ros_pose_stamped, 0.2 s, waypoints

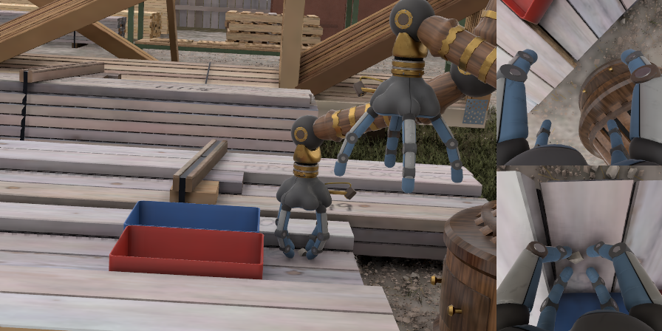R 559 -363 115, 0 0 -100, 72 70 0, 47, tips 0 -33 179, 33 0 179, 0 34 178, -32 0 179. L 406 12 393, 0 0 -100, 0 -100 0, 195, tips 0 110 179, 110 0 179, 0 -110 179, -110 0 179. Camera 671 1546 702, 1 -98 -20, -100 -2 5
right_pose: {position: {x: 0.5588, y: -0.3625, z: 0.1146}, orientation: {x: 0.389, y: 0.921, z: -0.001, w: 0.001}}
right_gripper: {position: 0.0472}
right_thumb: {thumb_x: 0.0000, thumb_y: -0.0332, thumb_z: 0.1786}
right_index: {index_x: 0.0331, index_y: -0.0005, index_z: 0.1792}
right_middle: {middle_x: 0.0002, middle_y: 0.0337, middle_z: 0.1785}
right_ring: {ring_x: -0.0322, ring_y: -0.0002, ring_z: 0.1788}
left_pose: {position: {x: 0.4061, y: 0.0119, z: 0.3931}, orientation: {x: -1.000, y: 0.000, z: 0.001, w: 0.001}}
left_gripper: {position: 0.1954}
left_thumb: {thumb_x: 0.0000, thumb_y: 0.1098, thumb_z: 0.1788}
left_index: {index_x: 0.1098, index_y: 0.0000, index_z: 0.1788}
left_middle: {middle_x: 0.0000, middle_y: -0.1098, middle_z: 0.1788}
left_ring: {ring_x: -0.1098, ring_y: 0.0000, ring_z: 0.1788}

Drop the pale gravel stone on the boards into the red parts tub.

right_pose: {position: {x: 0.5585, y: -0.3623, z: 0.1135}, orientation: {x: 0.389, y: 0.921, z: -0.001, w: 0.001}}
right_gripper: {position: 0.0192}
right_thumb: {thumb_x: 0.0000, thumb_y: -0.0206, thumb_z: 0.1735}
right_index: {index_x: 0.0148, index_y: 0.0000, index_z: 0.1714}
right_middle: {middle_x: 0.0002, middle_y: 0.0163, middle_z: 0.1714}
right_ring: {ring_x: -0.0142, ring_y: -0.0002, ring_z: 0.1712}
left_pose: {position: {x: 0.4065, y: 0.0119, z: 0.3927}, orientation: {x: -1.000, y: 0.000, z: 0.000, w: 0.000}}
